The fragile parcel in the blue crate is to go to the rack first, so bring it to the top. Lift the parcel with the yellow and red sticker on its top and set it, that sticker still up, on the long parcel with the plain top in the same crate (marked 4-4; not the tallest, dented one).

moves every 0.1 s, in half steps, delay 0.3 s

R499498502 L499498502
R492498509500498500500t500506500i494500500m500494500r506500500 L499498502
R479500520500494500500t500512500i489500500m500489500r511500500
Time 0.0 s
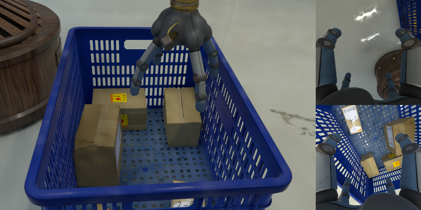C536 R516603410500600500456500590195t500390679i609500679m500609679r391500679e420531450 L480581558500600500544500410195t500610679i610500679m500390679r390500679e386517603

R465506534500490500500t500511500i489500500m500489500r511500500
R449512550499486497500t500502501i495500502m500495502r505500502
R439514563499484497500t500511503i481500504m500481504r519500504
R434516566501480496500t500499499i499500499m500499499r501500499
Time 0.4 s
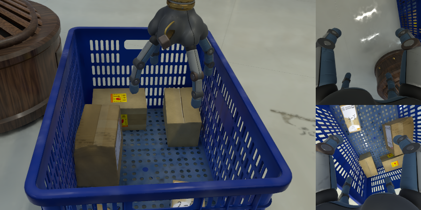C536 R513603413500600500453500588182t500399679i601500679m500601679r399500679e417531450 L480581558500600500544500410195t500610679i610500679m500390679r390500679e386517603

R431520567501480496500t500500499
R430522569501482496500t500499499i502500499m500502499r498500499
R430522569499484494500t500515501i481500501m500481501r519500501
R429524566499488494500t500500499i502500499m500502499r498500499
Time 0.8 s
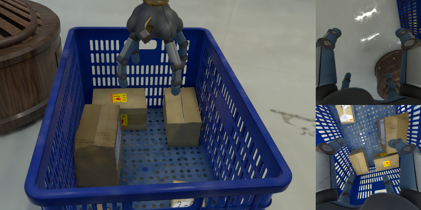C536 R500607427503600500442502581166t500405680i591500681m500590681r409500681e401535455 L480581558500600500544500410195t500610679i610500679m500390679r390500679e386517603

R429530563501490496500
R433538561501490496500
R436548556501490496500i506500499m500506499r494500499
R439558551501492496500
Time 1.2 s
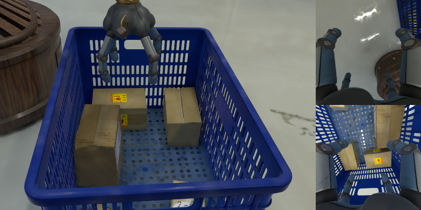C536 R485612441507600499433505574159t500409680i587500680m500587680r413500680e380535459 L480581558500600500544500410195t500610679i610500679m500390679r390500679e386517603

R448568542499492497500
R459576533501492498500e477494506
R471576522501494498500
R481572514501496498500
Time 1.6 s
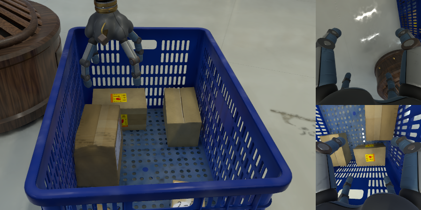C536 R472624453510600499429507570174t500403679i597500679m500597679r403500679e365533460 L480581558500600500544500410195t500610679i610500679m500390679r390500679e386517603

R489562509500496500500
R495552504
R497540501
R497530501
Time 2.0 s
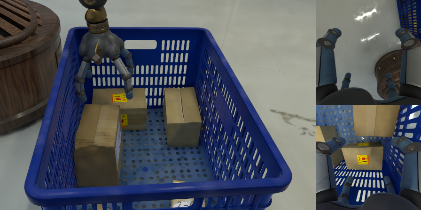C536 R466640458510600500426508566174t500403679i597500679m500597679r403500679e362533460 L480581558500600500544500410195t500610679i610500679m500390679r390500679e386517603

R499518502
R500506500
hold
hold
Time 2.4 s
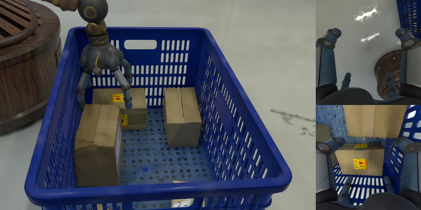C536 R466649458510600500425507566174t500403679i597500679m500597679r403500679e365533459 L480581558500600500544500410195t500610679i610500679m500390679r390500679e386517603

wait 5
R500508500
R499520502500498500500
R500522500
R501516498499502497500
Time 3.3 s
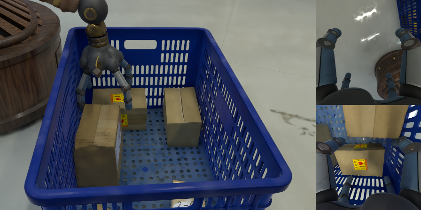C536 R466649458510600500425508566174t500403679i597500679m500597679r403500679e365533459 L480581558500600500544500410195t500610679i610500679m500390679r390500679e386517603

R505508496501508498500
R509500494500514500500
R516498491500520500500
R521498490501522498500
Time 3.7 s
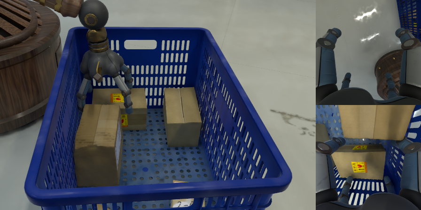C536 R466654458510599500425508566174t500403679i597500679m500597679r403500679e367534459 L480581558500600500544500410195t500610679i610500679m500390679r390500679e386517603

R527498489501520498500m497495501
R528498490500518500500m495494501
R530498491500516500500m496493501
R527496492501514498500m496493502
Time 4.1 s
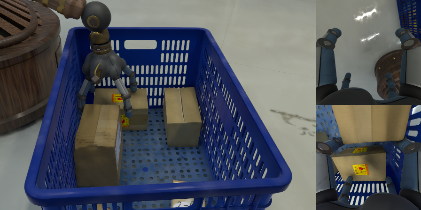C536 R469654456510599499434507575179t500403679i597500679m503602678r403500679e370534460 L480581558500600500544500410195t500610679i610500679m500390679r390500679e386517603

R523496494501512498500m497493502
R518498495500508500500
R509498497500504500500
R503498499m499496501
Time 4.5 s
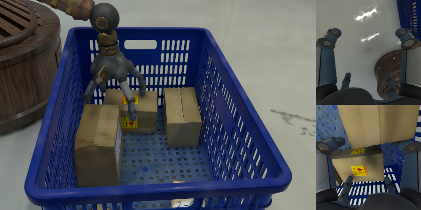C536 R475654454510599499443507582177t500403678i597500679m500599678r403500679e376535460 L480581558500600500544500410195t500610679i610500679m500390679r390500679e386517603

hold
hold
R506490506499494504500t500498500i503500500m499499501r497500500
R513482513499488509500t500497500m499500501
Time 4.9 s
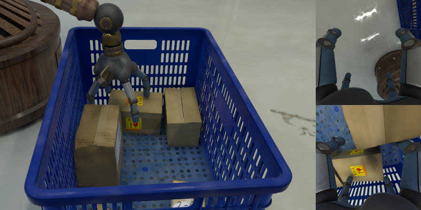C536 R477654454510599498446507584175t500403679i597500679m499597679r403500679e378535460 L480581558500600500544500410195t500610679i610500679m500390679r390500679e386517603

R525480517498484511500i503500500r497500500
R532484517497480512500m500503500
R540488519496474514500m501503499
R539494521496474514500
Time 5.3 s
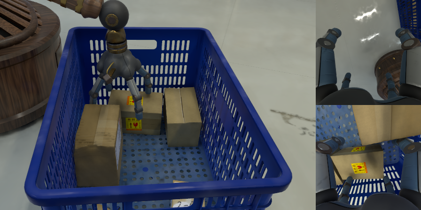C536 R479652456506600498441505581177t500400678i599500679m499597680r401500679e380535459 L480581558500600500544500410195t500610679i610500679m500390679r390500679e386517603

R534500518494478513500m501502499
R527506513494482513500
R517508507494490508500
R507506500497500505500
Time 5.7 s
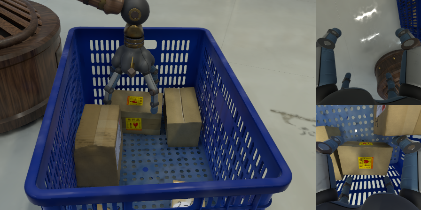C536 R487650460497600495427501568180t500399678i600500679m499599679r400500679e393535459 L480581558500600500544500410195t500610679i610500679m500390679r390500679e386517603

R499502494496510502500
R495498489497518501500
R487496484497524501500
R484496480497528501500
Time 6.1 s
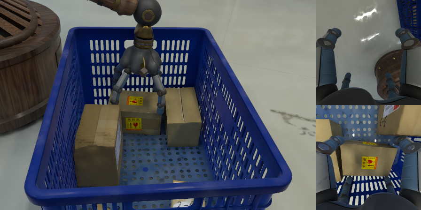C536 R490652460491599491424499565181t500399678i600500679m500600679r400500679e403534459 L480581558500600500544500410195t500610679i610500679m500390679r390500679e386517603

R486498481498526499500r504498501
R488498485498520499500r505499501
R494498491r506499501
R498498496500504500500r506499502
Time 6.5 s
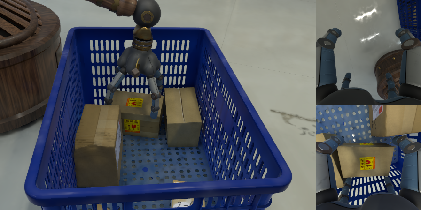C536 R488652457489599491437500578181t500399678i600500679m500600679r396501678e403535459 L480581558500600500544500410195t500610679i610500679m500390679r390500679e386517603

Rr506499502
Rr507499502
R497496501t500497500i503500500m500503500r504499502
R497488501t500496500i504500500m500504500r502499502
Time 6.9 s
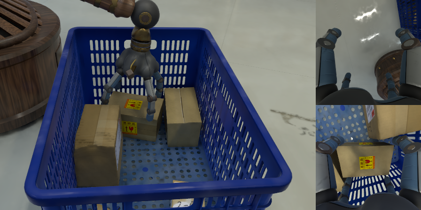C536 R487652455489599492443501582181t500399678i600500679m500600679r397500678e402535459 L480581558500600500544500410195t500610679i610500679m500390679r390500679e386517603

R500480500
R503484499502502497500r501500501
R506496502506504494500r498501499
R506506502507502493500r497501499
R506510502508500491500
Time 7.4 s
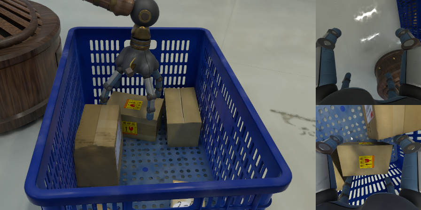C536 R486650455489599492443501582189t500396678i604500679m500604679r399499680e400535459 L480581558500600500544500410195t500610679i610500679m500390679r390500679e386517603

R503518502508500491500
R502524504507500490500
R501534503506500492500
R498540499502498494500
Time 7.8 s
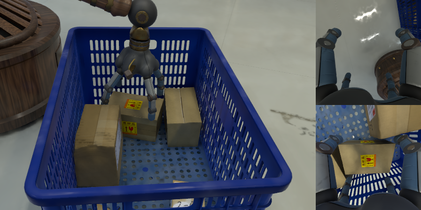C536 R488651456494600497444499583189t500395678i604500679m500604679r397500679e398535459 L480581558500600500544500410195t500610679i610500679m500390679r390500679e386517603

R498534499
R498522499499500497500
R500510500499500497500
hold
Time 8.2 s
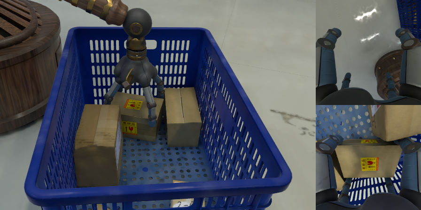C536 R488658456499600500443499582189t500395678i604500679m500604679r396500679e399535458 L480581558500600500544500410195t500610679i610500679m500390679r390500679e386517603

hold
hold
Rt500507500i494500500m500494500r505500499
Rt500512500i488500500m500489500r510500499
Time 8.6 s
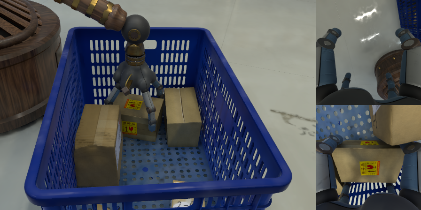C536 R488662456500600500443500582189t500395678i604500679m500604679r396500679e401535458 L480581558500600500544500410195t500610679i610500679m500390679r390500679e386517603

Rt500503501i496500501m500497501r502500501
Rt500504502i494500502m500494502r506500502
Rt500508502i488500503m501487503r511500503
Rt500510502i485500503m500484503r515500503
Rt500510501i485500502m501484502r514500502
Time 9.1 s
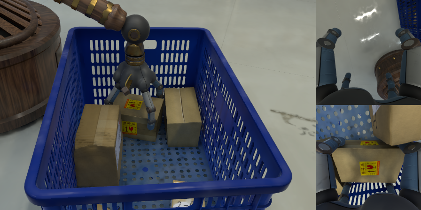C536 R488662456500600500443500582176t500402678i598500679m499598679r403500679e401535458 L480581558500600500544500410195t500610679i610500679m500390679r390500679e386517603

Ri485501502
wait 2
Ri486502502
R497492501
R497478501
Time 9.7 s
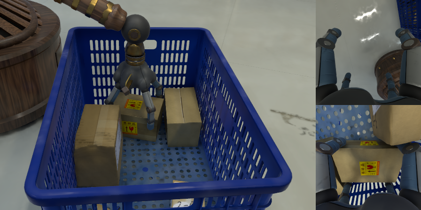C536 R488662456500600500443500582172t500404680i595499680m499596680r406500681e401535458 L480581558500600500544500410195t500610679i610500679m500390679r390500679e386517603

R497458501r512498502
R496436499
R494420498500502500500
R500412500500504500500
R504412498500512500500
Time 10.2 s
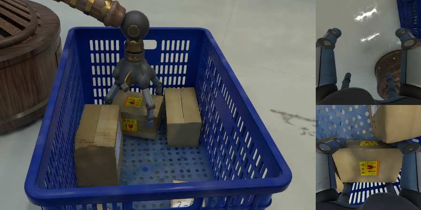C536 R488658456500600500443500582172t500404680i595499680m499596680r406501681e397535458 L480581558500600500544500410195t500610679i610500679m500390679r390500679e386517603

R507418497500522500500
R513432494500530500500
R517450492501534503500
R524468489501534503500
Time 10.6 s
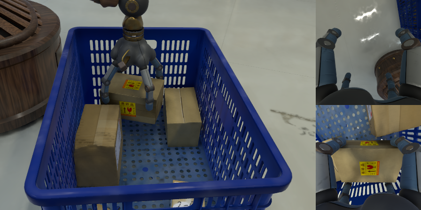C536 R487640456501600500447500585172t500404680i595499680m499596680r405500681e388536459 L480581558500600500544500410195t500610679i610500679m500390679r390500679e386517603

R529486488500536500500
R536494490500536500500
R539496492500534500500
R542494494500534500500
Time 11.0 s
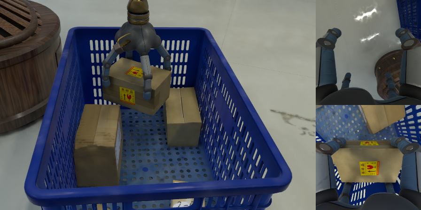C536 R491629454500600500469500595172t500404680i595499680m499596680r405500681e389536459 L480581558500600500544500410195t500610679i610500679m500390679r390500679e386517603

R543496497500536500500i486503502m503486502r513498502
R547494502499536497500
R547494505499536497500
R548494508500534500500
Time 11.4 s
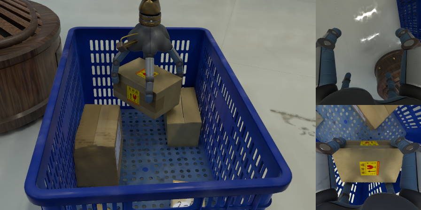C536 R499629452499600500496500600172t500404680i595499680m499596680r405500681e398535458 L480581558500600500544500410195t500610679i610500679m500390679r390500679e386517603

R547496509500534500500
R544498513500536500500
R542500513501536498500
R539502514501534498500r512497502e544488496
